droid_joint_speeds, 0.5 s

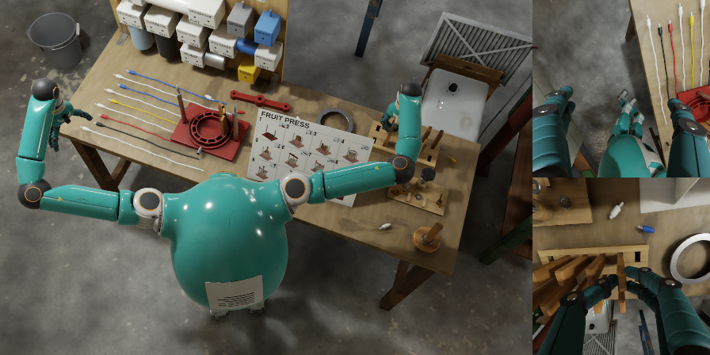R joints 127 119 -115 81 -78 90 103, 319 -661 156, 0 1 -100, 49 87 1, 6, tips 0 -11 145, 12 12 146, -12 12 146. L joints 101 108 -57 97 -68 114 -29, 361 469 315, 1 0 -100, 64 -77 1, 126, tips 0 75 145, 12 -74 147, -12 -74 147. Torso joints 456. Base. Camera -593 0 1771, 43 -9 -90, -15 -99 3

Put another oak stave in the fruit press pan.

[0.00, -0.09, 0.26, 0.37, 0.04, 0.15, 0.51, 1.00, 0.000, 0.000, 0.000, 0.000, 0.000, 0.000, 0.000, 0.000, 0.000, 0.00, 0.00, 0.00, 0.00, 0.00, 0.00, 0.00, 0.00, 0.000, 0.000, 0.000, 0.000, 0.000, 0.000, 0.000, 0.000, 0.000, 0.000, 0.000, 0.000, 0.000]
